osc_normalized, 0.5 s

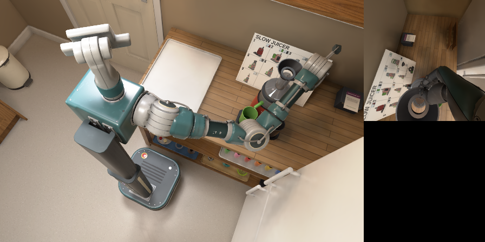R 550 -570 1219, 52 45 -73, -12 -80 -59, 0, tips 15 42 124, 24 51 125, 6 52 125, -10 42 56, -22 42 51. Base. Camera -212 -374 2151, 35 17 -92, 43 -90 0

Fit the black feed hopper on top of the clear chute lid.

[0.027, -0.017, -0.068, -0.047, 0.074, 0.000, 0.99, 0.000, 0.000, 0.000, 0.000, 0.000, 0.000, 0.000, 0.000, 0.000, 0.000, 0.000, 0.000, 0.000, 0.000, 0.000, 0.000, 0.000, 0.000]
